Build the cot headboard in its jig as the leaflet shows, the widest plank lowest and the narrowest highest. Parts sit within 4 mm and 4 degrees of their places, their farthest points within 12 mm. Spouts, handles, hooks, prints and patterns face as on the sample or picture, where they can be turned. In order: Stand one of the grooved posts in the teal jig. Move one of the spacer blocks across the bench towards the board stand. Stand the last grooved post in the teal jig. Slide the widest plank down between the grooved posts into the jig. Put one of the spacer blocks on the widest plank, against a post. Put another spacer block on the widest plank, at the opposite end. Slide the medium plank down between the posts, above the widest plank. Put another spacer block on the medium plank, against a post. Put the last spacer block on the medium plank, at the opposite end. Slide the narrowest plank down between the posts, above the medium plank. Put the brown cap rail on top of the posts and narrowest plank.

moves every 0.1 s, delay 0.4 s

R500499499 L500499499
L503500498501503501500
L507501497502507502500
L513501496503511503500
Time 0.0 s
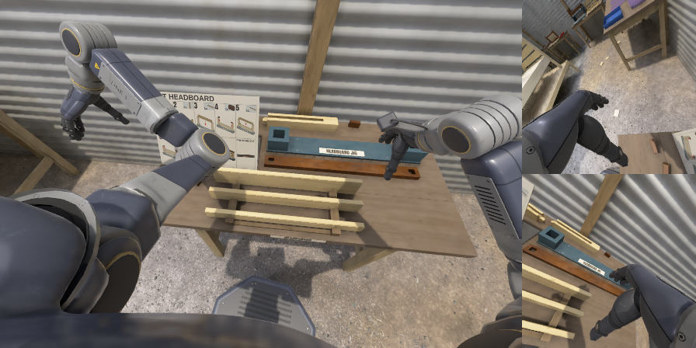C557 R577603330500600500525500597096t515488623i521606624m504606625r487607622l472604602e614594254 L389603356503600505596496527096t515512623i521394624m504394625r487393622l472396602e467592321

L517502495504515504500
L519502494504517505500
L519502494504518505500
L519503494505518505500
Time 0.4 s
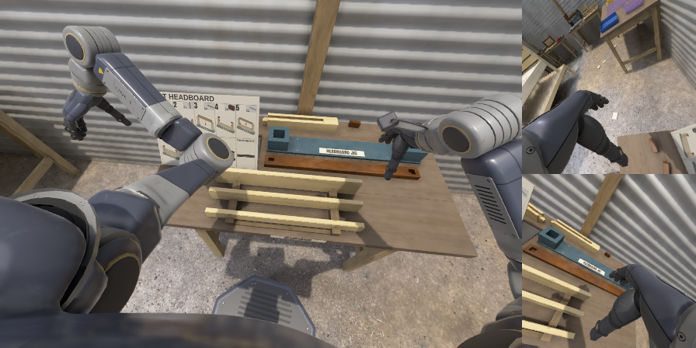C557 R577603330500600500525500597096t515488623i521606624m504606625r487607622l472604602e614594254 L392603356501600507598498518096t515512623i521394624m504394625r487393622l472396602e470595318

L519503494505518505500
L519503494504518505500
L518502494504517505500
L518502494505517505500
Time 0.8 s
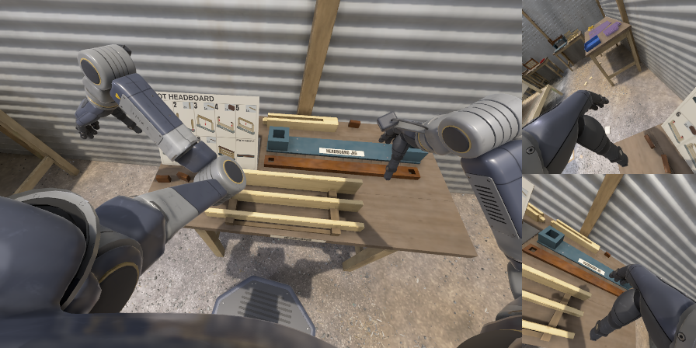C557 R577603330500600500525500597096t515488623i521606624m504606625r487607622l472604602e614594254 L400604354496599515599506491096t515512623i521394624m504394625r487393622l472396602e477605308

R499500499 L519503494505518505500
L519503494504518505500
L518503494504518505500
L518503495505518505500
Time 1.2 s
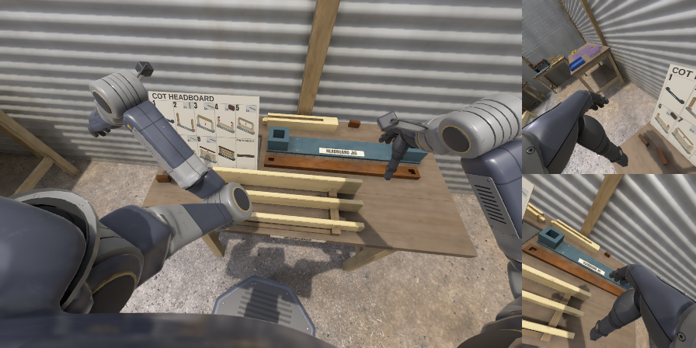C557 R577603330500600500525500597096t515488623i521606624m504606625r487607622l472604602e614594254 L409606352493597523593515465096t515512623i521394624m504394625r487393622l472396602e479614296

L518503495505518505500
L518503494504517505500e486515467
L518503494504517505500
L518503495504518504500
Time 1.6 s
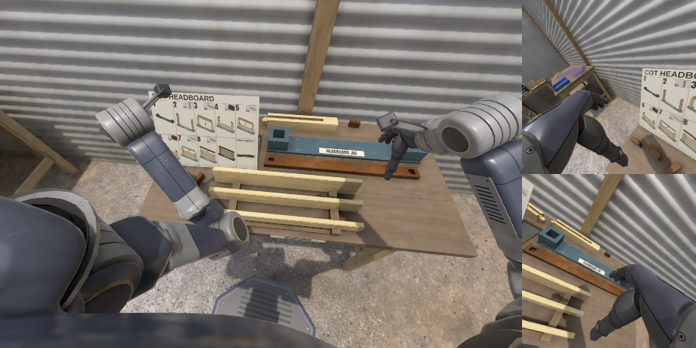C557 R577603330500600500525500597096t515488623i521606624m504606625r487607622l472604602e614594254 L417607351492595532578526443096t515512623i521394624m504394625r487393622l472396602e476624281

L518503495505518504500
L518503494505518505500
L518503494504518505500
L518503495504518504500
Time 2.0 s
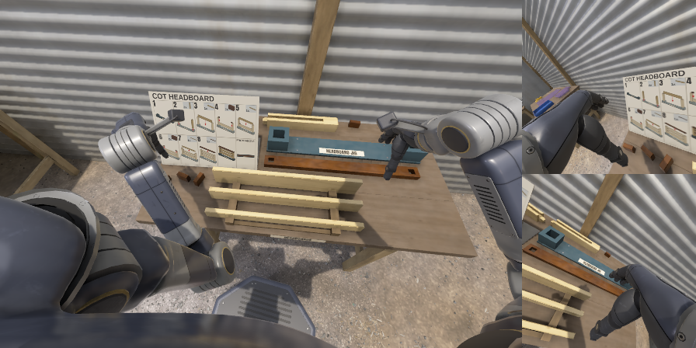C557 R577603330500600500525500597096t515488623i521606624m504606625r487607622l472604602e614594254 L425608349494592538560534428096t515512623i521394624m504394625r487393622l472396602e471629270

L518504495505518504500
L518503495505518505500
L518503494505518505500
L518503495505518505500
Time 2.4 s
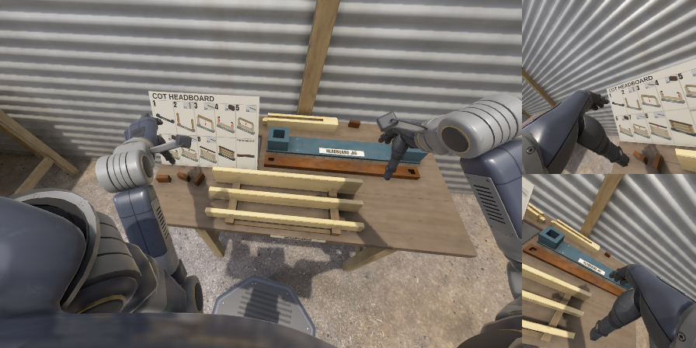C557 R577603330500600500525500597096t515488623i521606624m504606625r487607622l472604602e614594254 L433609347498589545536543417096t515512623i521394624m504394625r487393622l472396602e455633253

L518503495504518505500
L517503495504517504500e474487484
L514503496504515504500e474487487
L511502496503511503500
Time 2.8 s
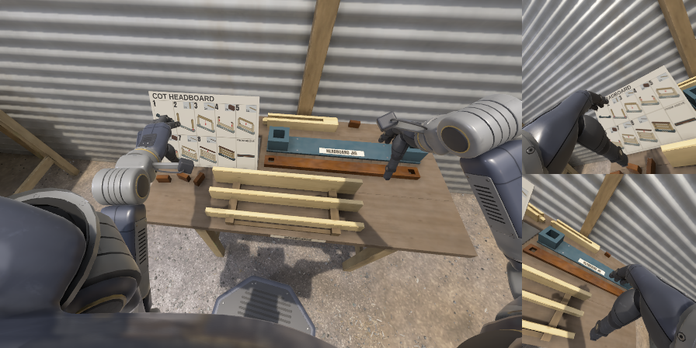C557 R577603330500600500525500597096t515488623i521606624m504606625r487607622l472604602e614594254 L441611346505586551509551414096t515512623i521394624m504394625r487393622l472396602e438629237

L508501497502508502500
hold
L501500499
hold
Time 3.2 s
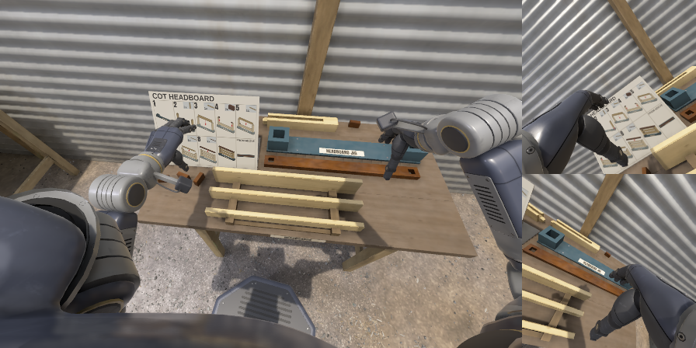C557 R577603330500600500525500597096t515488623i521606624m504606625r487607622l472604602e614594255 L449612344512583554485555418096t515512623i521394624m504394625r487393622l472396602e426623230

hold
hold
hold
L500499499500501500500
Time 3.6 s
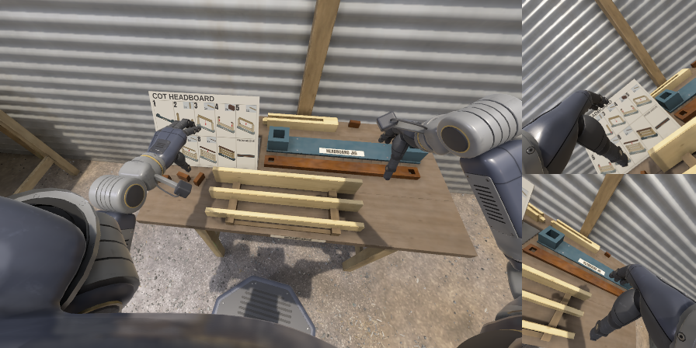C557 R577603330500600500525500597096t515488623i521606624m504606625r487607622l472604602e614594255 L451612344513583554480556420096t515512623i521394624m504394625r487393622l472396602e423622229

L500499498
hold
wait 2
B503500503
L499500499 B512499512
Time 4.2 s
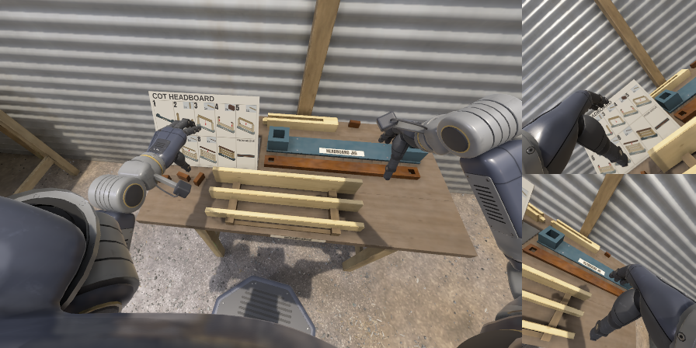C557 R577603330500600500525500597096t515488623i521606624m504606625r487607622l472604602e614594254 L451612344514583554479556420096t515512623i521394624m504394625r487393622l472396602e423622229

B523499524
L501501503500500500500 B534499535
B543499544
B550500551
B554500556
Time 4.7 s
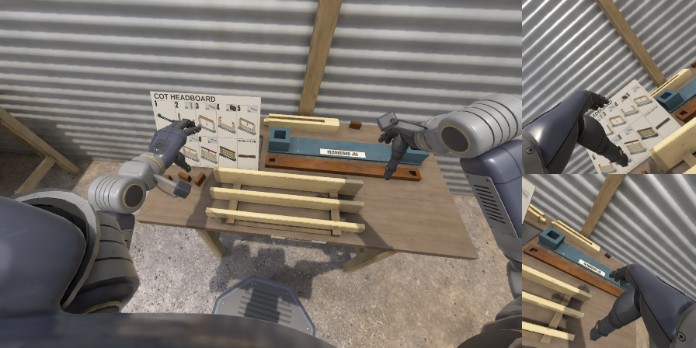C556 R577603331500600500525500597096t515488623i521606624m504606625r487607622l472604602e615594256 L451612344514583554479556420096t515512623i521394624m504394625r487393622l472396602e423622230

B555500557
L498500499 B554500556
B550500552
B544499546
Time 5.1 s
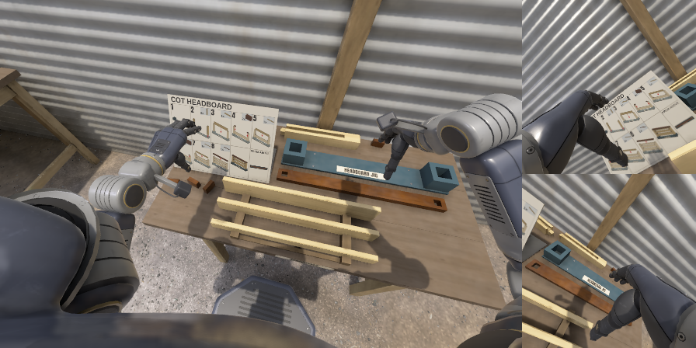C557 R577603330500600500525500597096t515488623i521606624m504606625r487607622l472604602e614594260 L451612344514583554479556420096t515512623i521394624m504394625r487393622l472396602e423622230

B536499538
B527499528
B515500516
hold
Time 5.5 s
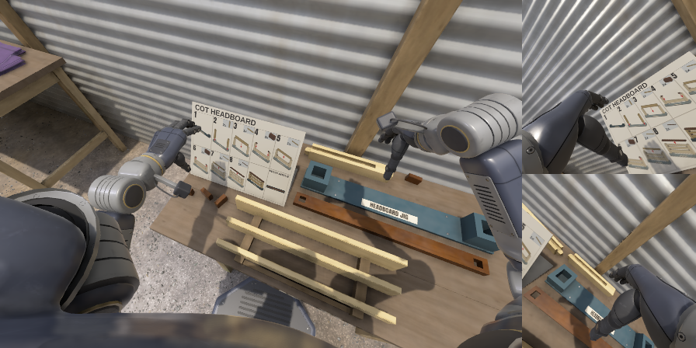C557 R577603330500600499525501597096t515488623i521606624m504606625r487607622l472604602e614594258 L450612343514583554479556420096t515512623i521394624m504394625r487393622l472396602e423621228

hold
hold
hold
hold
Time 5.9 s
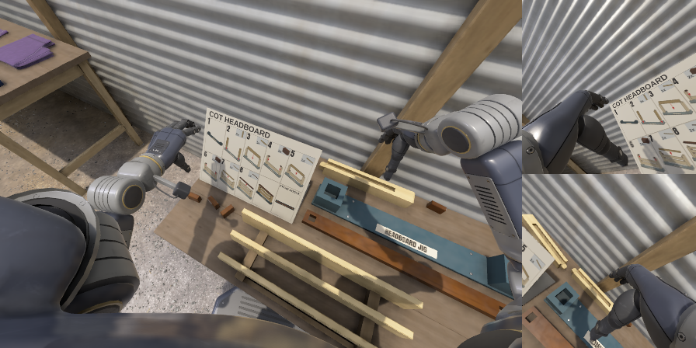C557 R577603329500600499525501597096t515488623i521606624m504606625r487607622l472604602e614594253 L450612343514583554479556420096t515512623i521394624m504394625r487393622l472396602e422621226

hold
hold
hold
hold
